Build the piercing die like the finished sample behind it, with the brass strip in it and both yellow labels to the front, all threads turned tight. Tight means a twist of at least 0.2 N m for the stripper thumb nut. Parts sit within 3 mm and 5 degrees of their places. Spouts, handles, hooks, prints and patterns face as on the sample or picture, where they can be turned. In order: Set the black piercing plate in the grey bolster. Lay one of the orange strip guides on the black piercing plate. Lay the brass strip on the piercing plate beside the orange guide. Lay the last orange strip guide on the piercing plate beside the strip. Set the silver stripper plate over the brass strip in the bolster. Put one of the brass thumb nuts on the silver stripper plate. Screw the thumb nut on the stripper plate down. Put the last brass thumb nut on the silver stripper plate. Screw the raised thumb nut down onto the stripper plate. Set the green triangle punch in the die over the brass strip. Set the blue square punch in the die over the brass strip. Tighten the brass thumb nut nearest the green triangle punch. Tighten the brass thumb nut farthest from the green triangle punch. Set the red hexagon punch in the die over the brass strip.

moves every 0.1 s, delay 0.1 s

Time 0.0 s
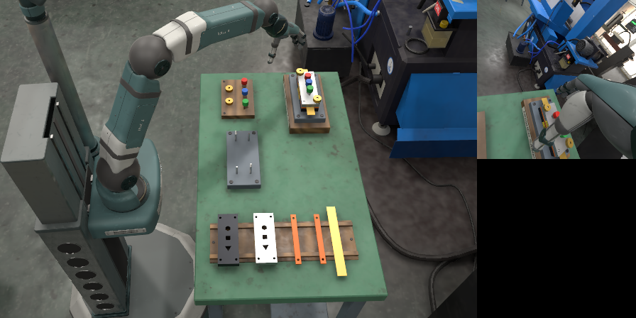C553 R539740540500600500576500565096t515488623i521606624m504606625e452678461

hold
B500500504
B500500516
B500500532
R499500501 B500500547
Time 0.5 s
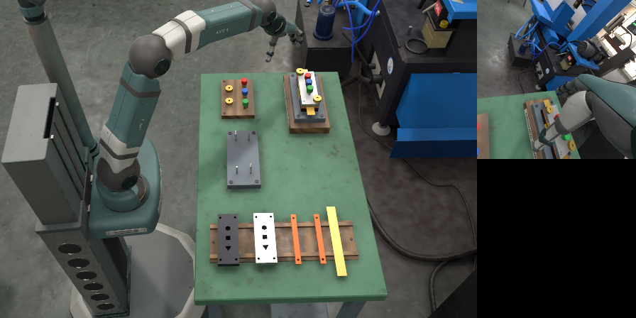C553 R536740543500600500575500567096t515488623i521606624m504606625e452678462

R499500501 B500500559
B500500568
R499500500 B500500573
B500500575
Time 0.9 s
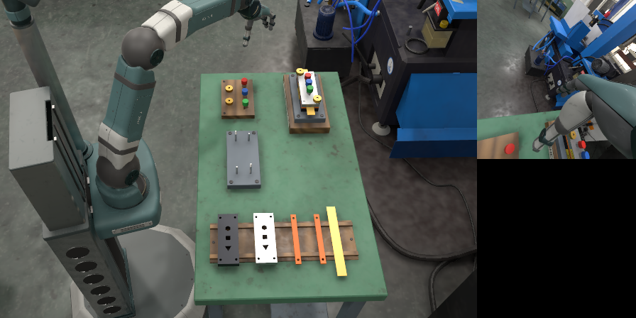C553 R515740565500600500562500579096t515488623i521606624m504606625e447678469

B500500573
B500500567
B500500557
B500500545
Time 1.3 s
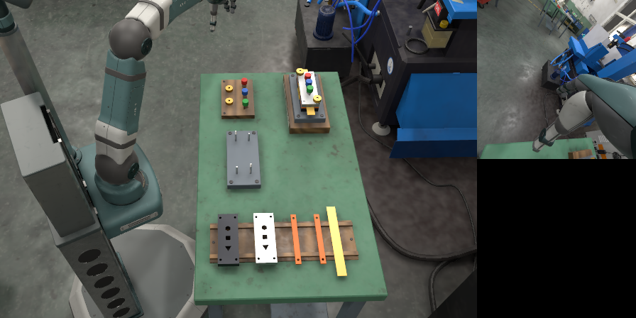C553 R486740584500600500544500590096t515488623i521606624m504606625e439678476

R501500500 B500500530
B500500515
R502500499 B498500507
B494500510
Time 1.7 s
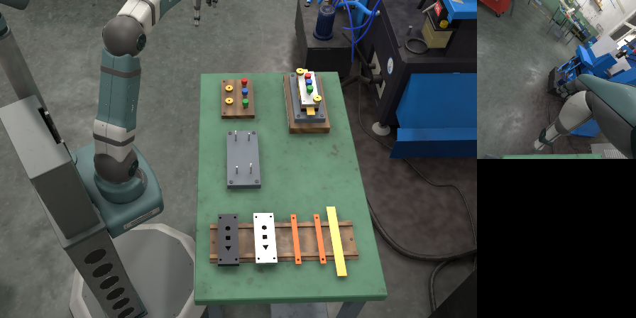C553 R474740589500600500537500593096t515488623i521606624m504606625e435678479

B490500521
R498499500 B485500533
B480499543
R498499500 B475499552
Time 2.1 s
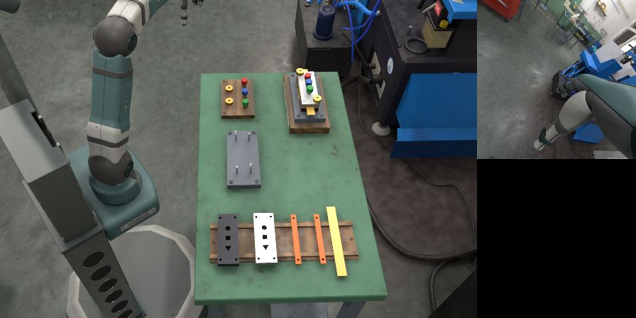C553 R460740591500600500531500595096t515488623i521606624m504606625e429678478

B472499559
B469498565
B466498573
B464497577
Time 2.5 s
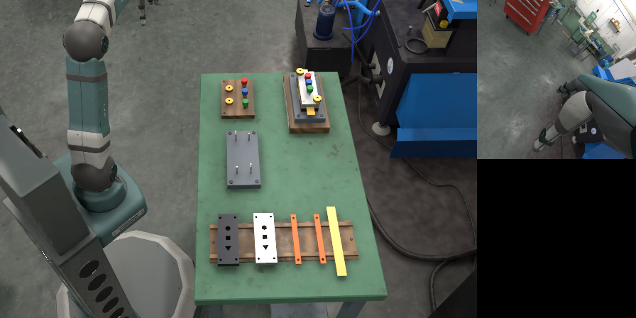C553 R421740590500600500513500599096t515488623i521606624m504606625e413678474

B462497580
R500500500 B461497582
B461497582
B461497583
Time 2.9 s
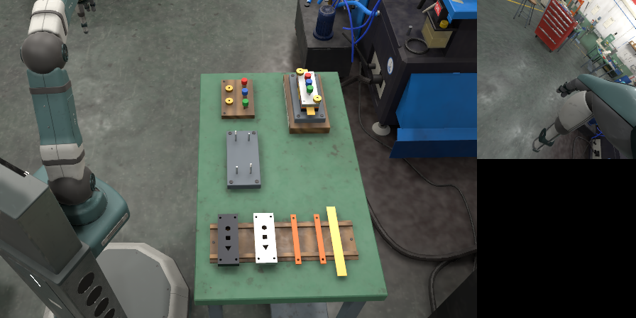C553 R372740578500600500490500599096t515488623i521606624m504606625e391678464

B462497581
B463497578
B465497573
B467497568
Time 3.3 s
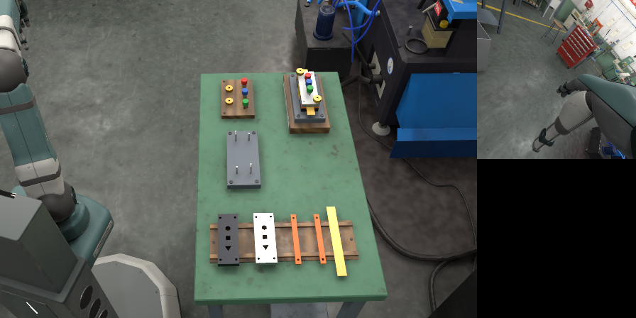C553 R327740556500600500466500594096t515488623i521606624m504606625e372678449

B470498561
B474498553
R501500500 B478498545
B483499537
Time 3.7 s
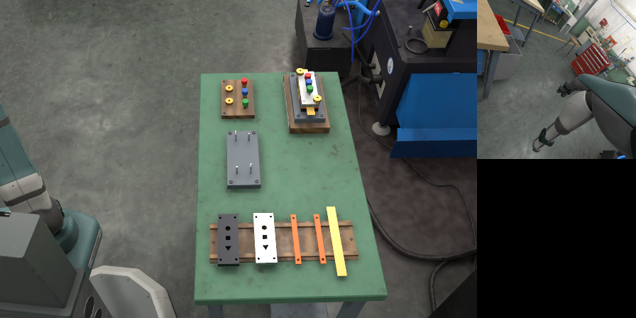C553 R298740532500600500450500587096t515488623i521606624m504606625e360678434

B487499526
R501500501 B492499517
R501500501
hold
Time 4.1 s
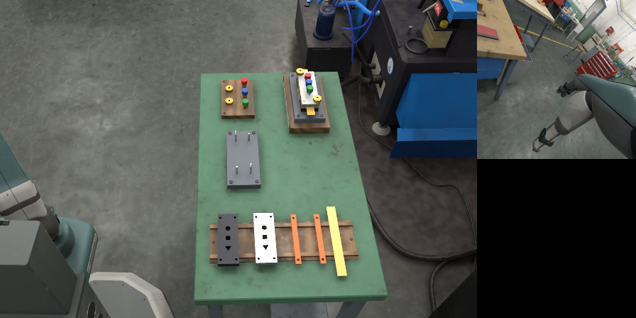C553 R288740521500600500445500583096t515488623i521606624m504606625e356678426

hold
hold
hold
hold
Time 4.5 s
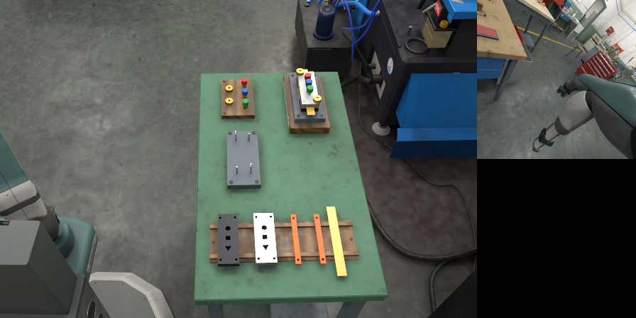C553 R288740521500600500445500583096t515488623i521606624m504606625e356678426

hold
R513501504500502500500 B500500500
R527501509500505500500
R540501514500508500500
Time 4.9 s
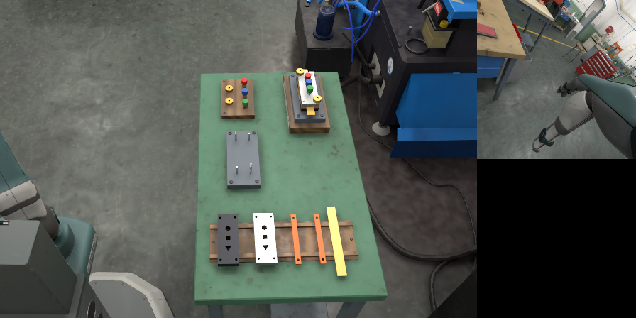C553 R291740522500600500446500584096t515488623i521606624m504606625e357678426

R547502516500509500500
R552503518500510500500
R554503518500510500500
R555503517500510500500
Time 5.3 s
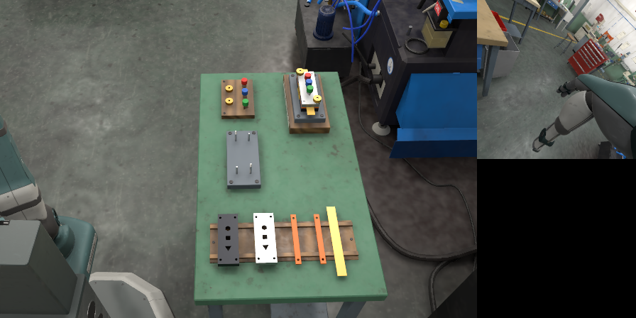C553 R310741529500600500458500591096t515488623i521606624m504606625e362676425

R555503515500510500500
R556503513500511500500
R557503511500511500500
R558503509500510499500
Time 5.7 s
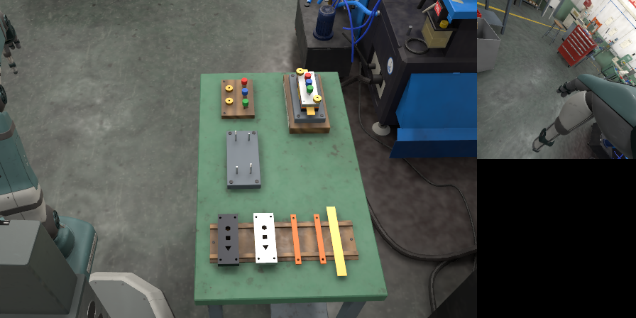C553 R332742535499600500473500596096t515488623i521606624m504606625e368675425

R557503507500510499500
R557503504500511500500
R557503501500511500500
R558503499500511499500
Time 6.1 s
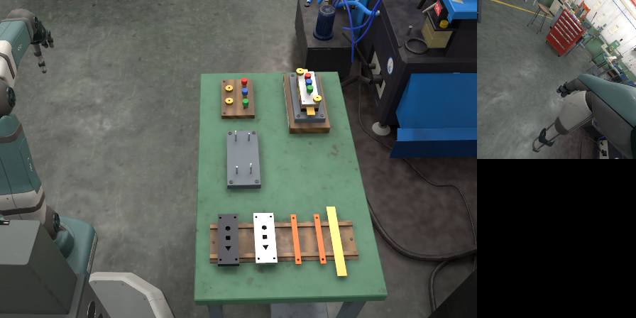C553 R358744538499600500490500600096t515488623i521606624m504606625e374674423

R558503498500511499500
R558503495500511499500
R557503492500511499500
R557503490500511499500
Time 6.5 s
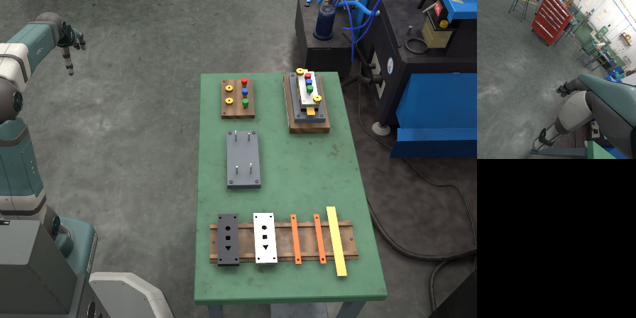C553 R381745536499600500506500600096t515488623i521606624m504606625e379673421

R556503488500511500500
R556503486500511500500
R556503484500511499500
R555503481500511499500
